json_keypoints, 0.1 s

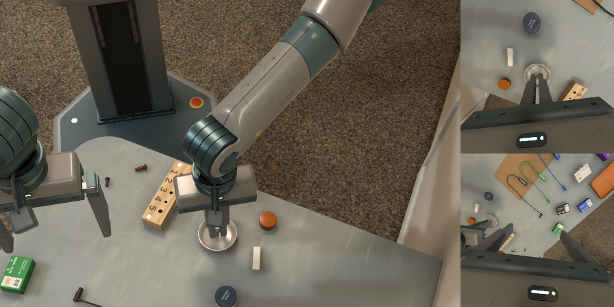R 718 -84 222, 0 0 -100, 0 -100 0, 128. L 655 156 30, 0 0 -100, 0 -100 0, 8. Camera 1120 97 956, -56 10 -82, 18 98 0
{"right": {"points": [717.9, -84.4, 341.9, 717.7, -10.5, 221.8, 717.6, -158.5, 222.0]}, "left": {"points": [654.7, 156.4, 150.2, 655.0, 142.3, 30.2, 655.0, 170.5, 30.2]}}

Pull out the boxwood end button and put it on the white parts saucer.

{"right": {"points": [717.7, -84.4, 342.1, 717.6, -10.5, 222.0, 717.5, -158.5, 222.1]}, "left": {"points": [654.7, 156.4, 150.1, 655.0, 134.8, 30.1, 654.9, 178.0, 30.1]}}
